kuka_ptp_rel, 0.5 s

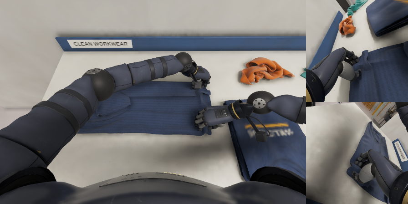R joints 72 77 -110 123 105 -36 -65, 316 -222 817, 0 5 -100, 0 100 5, 26, tips 15 29 123, 21 70 125, 4 71 125, -12 71 122, -27 74 109. L joints 65 -8 -86 56 71 -42 -9, 530 -226 816, 2 -6 -100, -31 95 -7, 25, tips 15 -30 122, 21 -69 125, 4 -71 125, -12 -72 122, -27 -73 110. Torso joints 693. Base. Head 0 60. Camera 115 1 1388, 50 0 -87, 0 -100 0

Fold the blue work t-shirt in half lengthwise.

R: PTP_REL {A1 0.06, A2 -0.69, A3 0.01, A4 0.31, A5 -1.04, A6 0.31, A7 1.58}
R: GRIP(0.0)
R: SET_thumb({thumb_x 2.0, thumb_y 28.6, thumb_z -8.1})
R: SET_index({index_x -0.1, index_y -14.6, index_z -4.0})
R: SET_middle({middle_x 0.0, middle_y -6.4, middle_z -1.6})
R: SET_ring({ring_x 0.0, ring_y -5.8, ring_z 0.0})
R: SET_little({little_x -0.1, little_y -5.7, little_z 0.1})
L: PTP_REL {A1 -0.06, A2 1.12, A3 -0.05, A4 1.54, A5 -0.43, A6 -0.10, A7 0.62}
L: GRIP(0.0)
L: SET_thumb({thumb_x 2.5, thumb_y -29.8, thumb_z -8.7})
L: SET_index({index_x -1.1, index_y 14.7, index_z -3.7})
L: SET_middle({middle_x 0.0, middle_y 7.9, middle_z -2.6})
L: SET_ring({ring_x 0.0, ring_y 6.9, ring_z 0.0})
L: SET_little({little_x 0.3, little_y 7.4, little_z 0.0})
